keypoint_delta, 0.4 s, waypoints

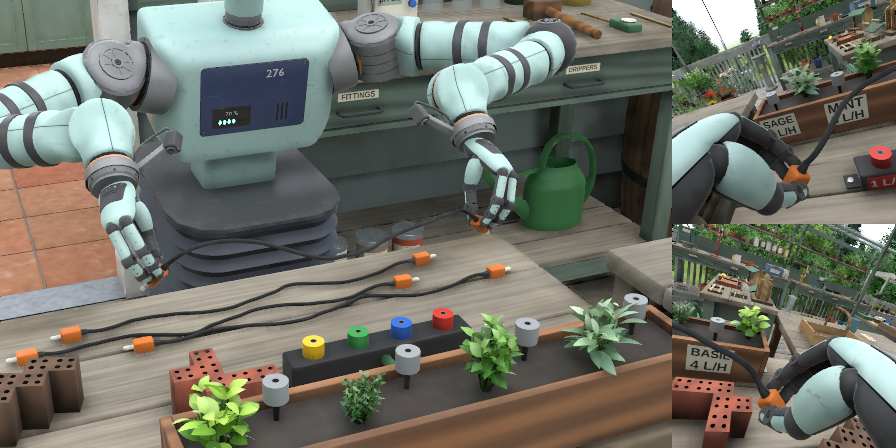R -210 527 996, 47 84 -26, -15 -22 -96, 11, tips 13 26 104, 20 50 105, 6 50 105. L 203 549 1193, -21 88 -43, -71 17 68, 11, tips 13 -27 104, 20 -50 105, 6 -50 105. Camera 684, 0 42 91, 100 -1 0

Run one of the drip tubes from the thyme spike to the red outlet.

R552498493536466470533472492t503520492i498490497m499490495 L495512504483467454471472472t501484495i499508497m499508496
